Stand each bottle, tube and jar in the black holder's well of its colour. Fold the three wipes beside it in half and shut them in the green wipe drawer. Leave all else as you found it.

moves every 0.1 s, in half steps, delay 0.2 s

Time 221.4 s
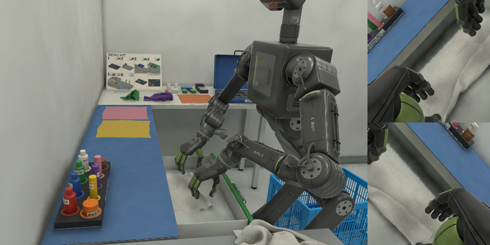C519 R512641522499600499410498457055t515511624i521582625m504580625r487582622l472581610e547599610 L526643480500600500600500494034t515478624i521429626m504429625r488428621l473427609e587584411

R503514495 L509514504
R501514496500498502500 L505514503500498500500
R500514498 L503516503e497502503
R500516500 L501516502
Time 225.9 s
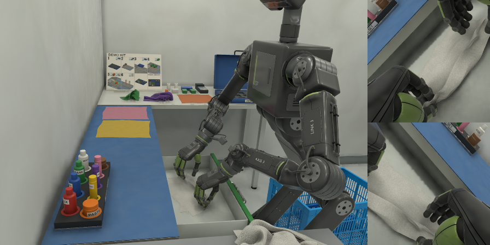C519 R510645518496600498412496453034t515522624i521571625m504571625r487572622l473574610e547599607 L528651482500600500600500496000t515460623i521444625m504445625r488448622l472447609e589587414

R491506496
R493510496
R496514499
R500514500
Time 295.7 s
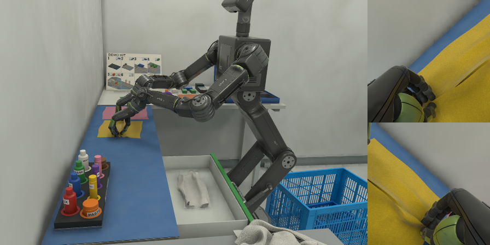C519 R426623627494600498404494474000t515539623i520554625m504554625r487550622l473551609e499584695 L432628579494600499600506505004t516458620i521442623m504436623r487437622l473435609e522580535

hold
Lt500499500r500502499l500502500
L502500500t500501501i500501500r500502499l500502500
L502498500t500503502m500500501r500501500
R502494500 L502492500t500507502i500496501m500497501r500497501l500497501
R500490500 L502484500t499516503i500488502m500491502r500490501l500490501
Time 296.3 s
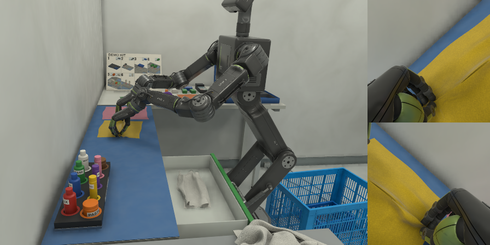C519 R426623627494600498404494474000t515539623i520554625m504554625r487550622l473551609e499584696 L432628579493600499600507505002t516457621i521443623m504438623r487442621l472439609e522580535

R500486500 L502478500t499521503i500483502m500487501r501488500l500487500
R502486500 L502476500500500498500t499518502i500486501m500489501r500486499l501490500
R502486500 L502476500m500494500l500491499e489484495
R500486500 L502476500501500496500
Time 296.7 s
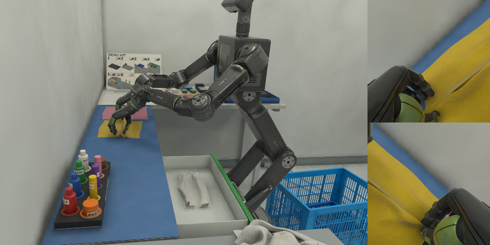C519 R426622627494600498404494474000t515539623i520554625m504554625r487550622l473551609e499583696 L432625579494600499600506505032t515476624i521429625m504428625r488431622l472428610e522579534

R500486500 L502478499r500498500
R500486500 L502478499499500496500
R500486500 L504478501499500496500
R500486500 L501478502501500496500
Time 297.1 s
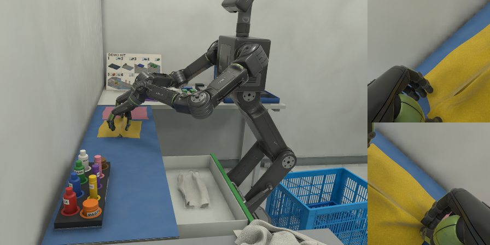C519 R425619627494600498404494474000t515539623i520554625m504554625r487550622l473551609e498582696 L432621579496600500600504505043t515482625i521424625m504424625r487424621l472422609e520576533

L502486500
hold
hold
L501502504500502500500t500496500i500504500m500504500r500504500l500504500
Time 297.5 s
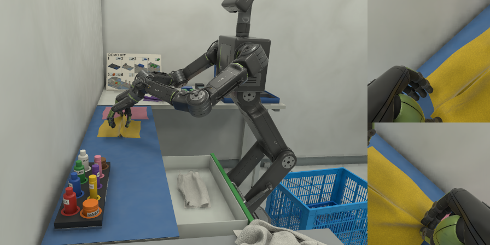C519 R425617627494600498404494474000t515539623i520554625m504554625r487550622l473551609e497582696 L432617579498600500600502505044t515483625i521424625m504424625r487424621l472422609e519575533

L500508508500506500500t501495500i500502500m500501500
L499510512500506500500t500497500i500503500m500503500
L499510512500506500500t500494499i500503500
L499508510500506500500t500500499i500501500
L499510510500506500500t500501500
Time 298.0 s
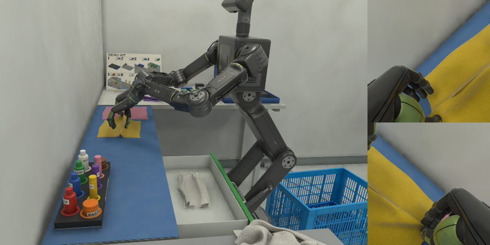C519 R425617627494600498404494474000t515539623i520554625m504554625r487550622l473551609e497582696 L432619581499600500600501502037t515479625i521427625m504426625r487427621l472425609e519575534

L499510510500506502500
L500512506500506502500
L501512502
L501512502
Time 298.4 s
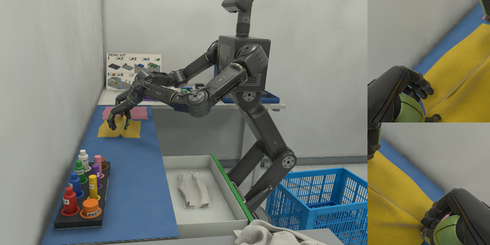C519 R425617627494600498404494474000t515539623i520554625m504554625r487550622l473551609e497582696 L431622583498600500600502498036t515478624i521428625m504428625r487427621l472425609e518576536

L501512502
L502514500
L502514500
L502510500
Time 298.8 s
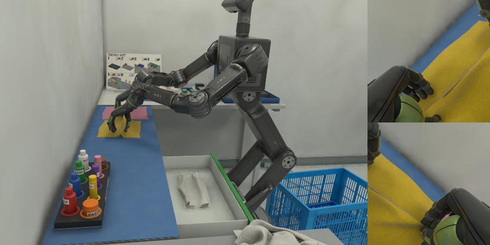C519 R425617627494600498404494474000t515539623i520554625m504554625r487550622l473551609e497582696 L431625583498600500600502496036t515479624i521428625m504428625r487427621l472425609e519577536

L502504500
hold
hold
Lt500494500i500506500m500506500r500506500l500506500
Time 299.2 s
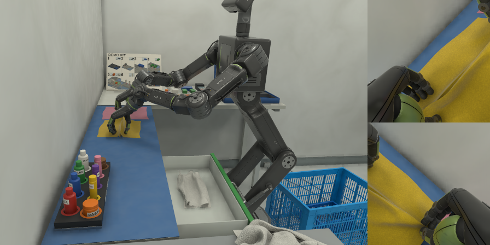C519 R425617627494600498404494474000t515539623i520554625m504554625r487550622l473551609e497582696 L431627583498600500600502496036t515479624i521428625m504428625r487427621l472425609e519578537

Lt500498500i500502500m500501500
Lt501493499i500503500m500501500r500506500l500506500
Lt501487497i500505499m500502499r500504500l500504500
Lt501484497i500507499m500504499
L502500500500500500500i500506498m500504499r500502500
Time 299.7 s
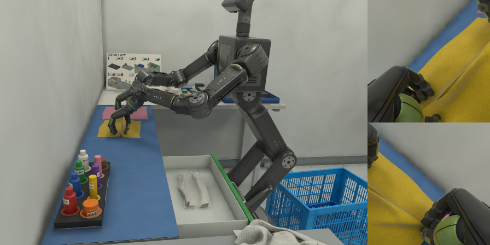C519 R425617627494600498404494474000t515539623i520554625m504554625r487550622l473551609e497582696 L431627583498600500600502496032t515478625i521431626m504430625r487433621l472431609e519578537

Lt501493499i500504499m500503500r500502500l500502500
Li500504499m500503500r500503500l500503500
Lt500497499m500503500r500503500l501503500
Lt500497499i500503500m500503499r500503500l501503500
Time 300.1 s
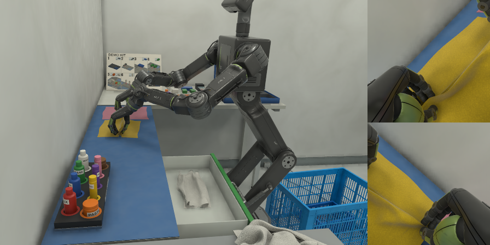C519 R425618627494600498404494474000t515539623i520554625m504554625r487550622l473551609e497582696 L431627583498600500600502496011t516462622i521438624m504434624r487436621l472434609e519578537

hold
Lt500498500i500502500m500502500r500502500l500502500
Lt500498500i500502500m500502500l500502500
Lm500502500r500502500
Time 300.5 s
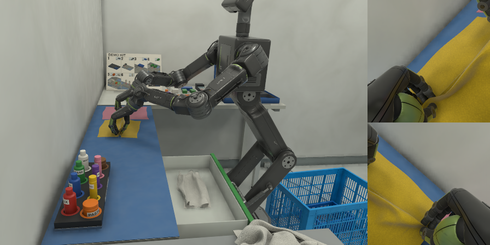C519 R425617627494600498404494474000t515539623i520554625m504554625r487550622l473551609e497582696 L431627584498600500600502496005t516459621i521441624m504438624r487440621l473438609e519578537

Lt500498500i500502500m500502500r500502500l500502500
Lm500502500r500502500l500502500
Lr500502500l500502500
Li500503499r500502500l500502500
Lt500498499m500501500
Lt500497499
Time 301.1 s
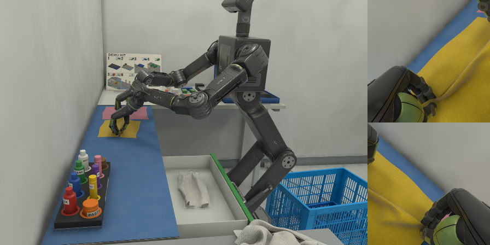C519 R425617627494600498404494474000t515539623i520554625m504554625r487550622l473551609e497582696 L431627583498600500600502496001t516458622i521443624m504441624r487444621l473442609e519578537

Lm500501500
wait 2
R502494499 L502492499
R502490499 L502486499t500498500
R502488500 L502478500t500499500r500501500
R502488500 L502476500l500501500
R502488500500498500500 L502474500m500501500
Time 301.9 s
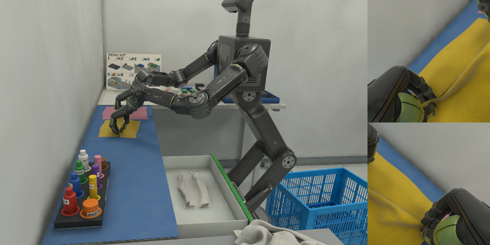C519 R425617626494600498404494474000t515539623i520554625m504554625r487550622l473551609e497582696 L431626583498600500600502496001t516458622i521443624m504442624r487445621l473443609e519577537

R502488500500498498500 L502472500
R500486500500496498500 L502470500
R500484498500494498500 L504470499i500502500
R500484500501494496500 L504472499
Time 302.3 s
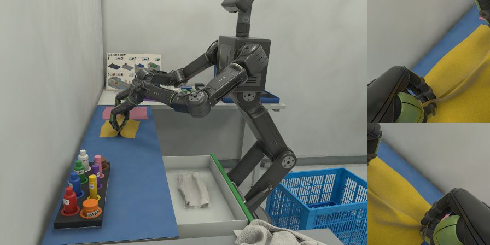C519 R425615627495600498404495473000t515539623i520554625m504554625r487550622l473551609e497581696 L431621583498600500600502496001t516458622i521443624m504442624r487446621l472444609e518576536

R500486500501494496500 L504474501
R500488500 L504476501m500501500r500501500l500501500
R502488500500496498500 L504478501
L502484499i499503499
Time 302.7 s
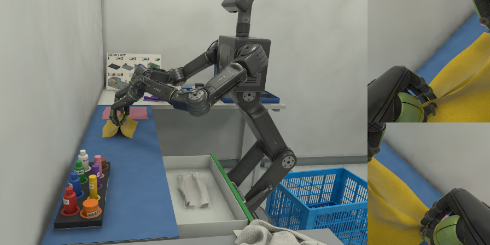C519 R425612626497600499405497469000t515539623i520554625m504554625r487550622l473551609e495579696 L431616583498600500600502496001t516458622i521443625m504442624r487446621l472444609e518574535

L502494499
R502498500
hold
hold
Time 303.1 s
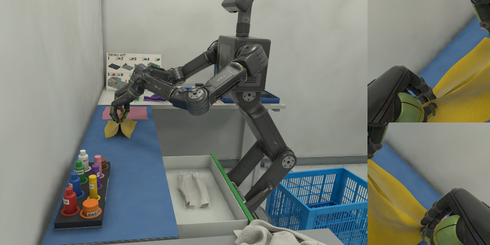C519 R425611626498600499405498467000t515539623i520554625m504554625r487550622l473551609e495578696 L432613583498600500600502496000t516459622i521444624m504443625r487446621l472445609e517573535

hold
R502488499 L504488501
R502478499 L504478501e495486497
R502470500 L504470499
R504466501 L506466500
R504462501 L506460501
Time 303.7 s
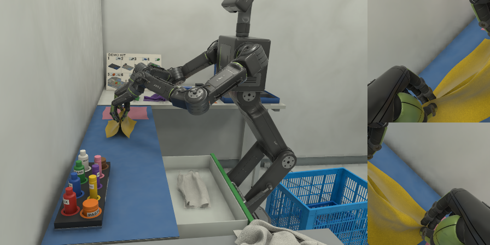C519 R425609626498600499405498468000t515539623i520554625m504554625r487550622l473551609e494577696 L432611584498600500600502496001t516459622i520444624m504443625r487446621l472445609e517572534

R504456501 L506454501
R510454501 L514454502
R520454503 L524456502
R534466505 L538468504
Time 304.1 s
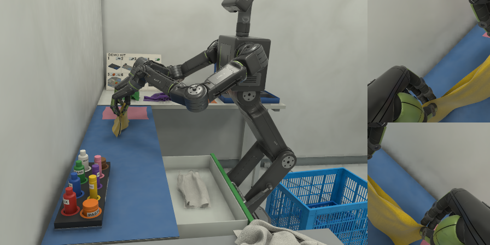C519 R425601626498600499405498467000t515539623i520554625m504554625r487550622l473551609e493575696 L433603584498600500600502496001t516459622i520444624m504443625r487446621l472445609e516569533

R548480506500498502500 L548480506500500502500
R554490506e511506528 L554492508501500504500
R554496508500500502500 L556496508
R554498506500498502500 L556498508500502502500e520506480
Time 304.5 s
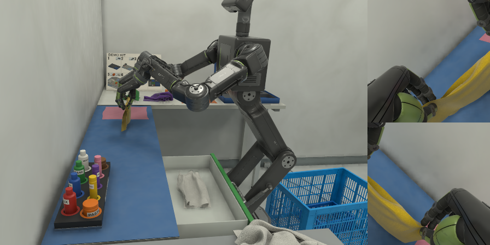C519 R432594627497600499406497467000t515539623i520554625m504554625r487550622l473551609e493574699 L440596584498600500600502496001t516459622i520444624m504443625r487446621l472445609e517568530

R554498508500498502500 L554498508e520504480
R554498508500498502500 L554500508500500502500e519508484
R552500507 L554500508
R548498506500500502500 L550498507
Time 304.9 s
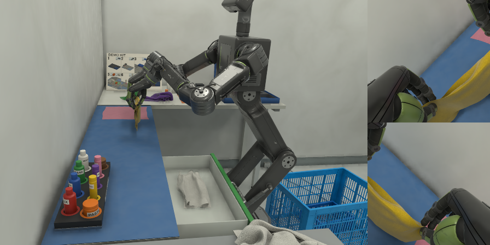C519 R443594629495600498406495466000t515539623i520554625m504554625r487550622l473551609e496576705 L451596586495600500600505496001t516459622i520444624m504443625r487446621l472445609e522570525

R546498506500500502500 L546498506501502502500
R544498505500498502500 L544500507
R540498506 L542498507
R536498505 L538498506500500500500
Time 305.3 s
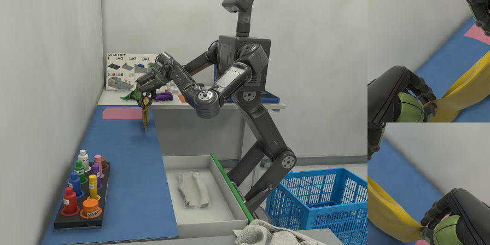C519 R454594630494600497406493466000t515539623i520554625m504554625r487550622l473551609e500578708 L462596588493600500600507495001t516459622i520444624m504443625r487446621l472445609e526573522

R534498505500498500500 L534498505
R532498504500498502500 L532498504500500502500
R528498503 L530498504
R526498503 L526498503
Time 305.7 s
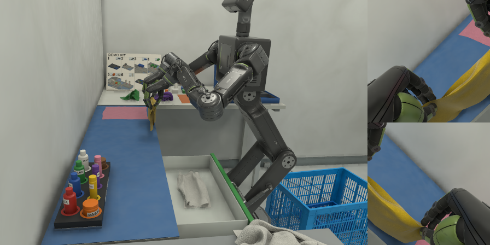C519 R461594632493600497407492465000t515539623i520554625m504554625r487550622l473551609e502579711 L470596589493600500600507495001t516459622i520444624m504443625r487446621l472445609e529574521

R522498504 L520498503
R514498502 L512498503
L506498501
hold
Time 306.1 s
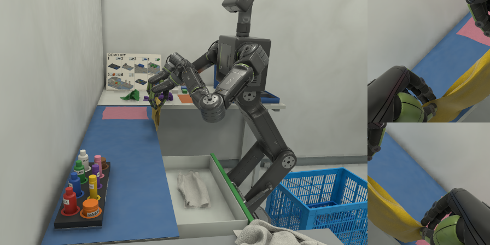C519 R467594632492600497407492464000t515539623i520554625m504554625r487550622l473551609e504580712 L475596589492600500600508495001t516459622i520444624m504443625r487446621l472445609e531575520

hold
hold
hold
hold
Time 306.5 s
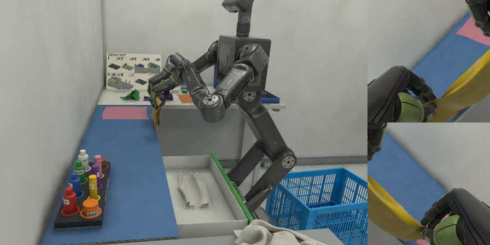C519 R467594632492600497407492464000t515539623i520554625m504554625r487550622l473551609e504580712 L475596590492600500600508495001t516459622i520444624m504443625r487446621l472445609e531575520

R502498500500500502500
hold
R502498500
hold
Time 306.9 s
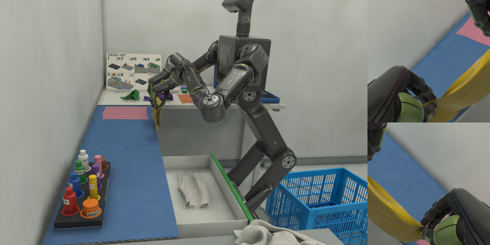C519 R467594632492600497407491464000t515539623i520554625m504554625r487550622l473551609e504580712 L476596590492600500600508495001t516459622i520444624m504443625r487446621l472445609e531575520

hold
hold
hold
hold
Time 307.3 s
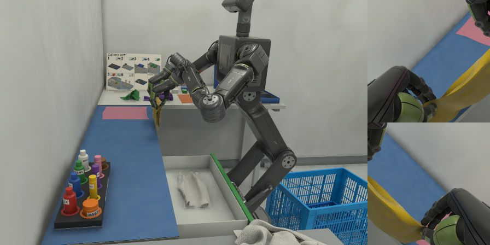C519 R467594632492600497407491464000t515539623i520554625m504554625r487550622l473551609e504580712 L475596590492600500600508495001t516459622i520444624m504443625r487446621l472445609e531575520

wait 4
B500503500
B500510500
B499519500
B499527500
B499535500
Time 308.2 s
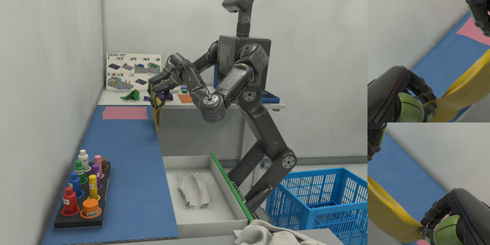C519 R467594632492600496407491464000t515539623i520554625m504554625r487550622l473551609e504580710 L476596589492600500600508495001t516459622i520444624m504443625r487446621l472445609e531575519

B498543500
B498549500
B498554500
B498558500
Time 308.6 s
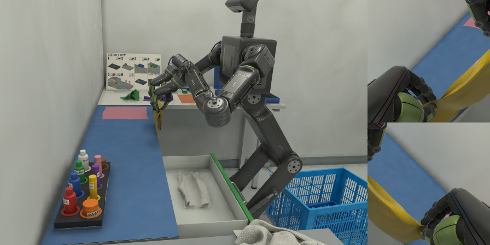C519 R470594617492600497407491464000t515539623i520554625m504554625r487550622l473551609e507581696 L479596574492600500600508495001t516459622i520444624m504443625r487446621l472445609e534575504

B497562500
B497565500
B497566500
B497567500
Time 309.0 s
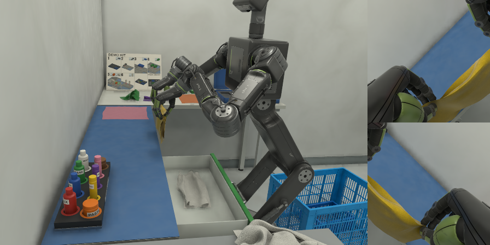C519 R475594593492600497407491464000t515539623i520554625m504554625r487550622l473551609e513581672 L484596550492600500600508495001t516459622i520444624m504443625r487446621l472445609e539575480

B497565500
B498562500
B498559500
B498556500
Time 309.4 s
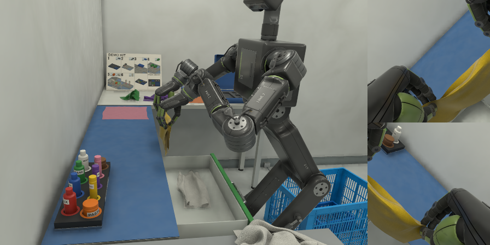C519 R482594564492600497407491464000t515539623i520554625m504554625r487550622l473551609e519580644 L490596521492600500600508495001t516459622i520444624m504443625r487446621l472445609e545575452

B497551500
B498545500
B498538500
B499530501
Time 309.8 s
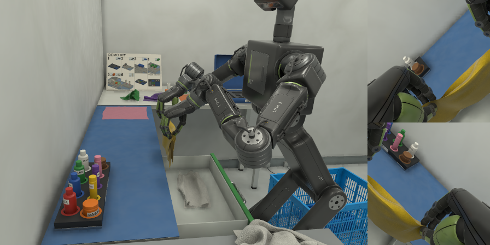C519 R487594540492600497407491464000t515539623i520554625m504554625r487550622l473551609e524580620 L495596497492600500600508495001t516459622i520444624m504443625r487446621l472445609e550575428

B499522500
B500514500
hold
hold
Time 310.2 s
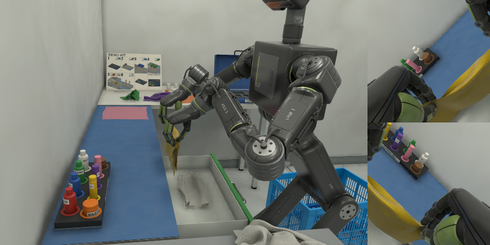C519 R490594526492600497407491464000t515539623i520554625m504554625r487550622l473551609e527580607 L498596483492600501600508495001t516459622i520444624m504443625r487446621l472445609e553575415

hold
hold
hold
hold
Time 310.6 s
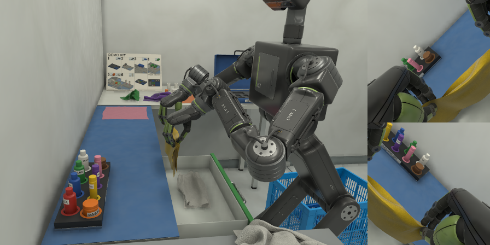C519 R490594526492600497407491464000t515539623i520554625m504554625r487550622l473551609e527580605 L498596483492600500600508495001t516459622i520444624m504443625r487446621l472445609e553575414

hold
hold
hold
hold
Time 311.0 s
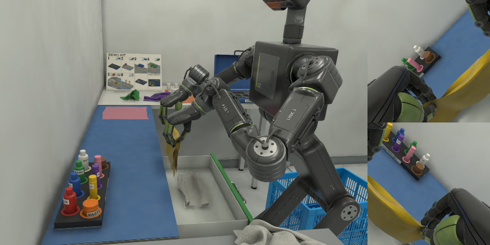C519 R490594525492600497407491464000t515539623i520554625m504554625r487550622l473551609e527581605 L498596482492600500600508495001t516459622i520444624m504443625r487446621l472445609e553575413

hold
R502508500 L502508500
R502516500500500498500 L502518500
R502524500 L502524500500500498500
R502526500500500498500 L502526500
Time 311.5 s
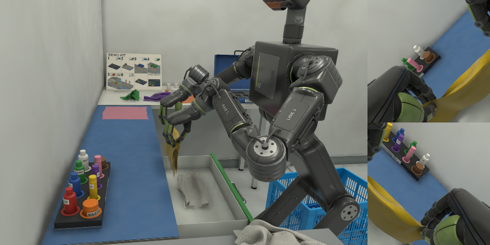C519 R490595525492600497407491464000t515539623i520554625m504554625r487550622l473551609e527581605 L498597483492600500600508495001t516459622i520444624m504443625r487446621l472445609e554576413

R502530500500500498500 L500532500500500498500
R501532502 L500534500
R502532500500500498500 L502534500499500498500
R502534500503500497500 L502534500
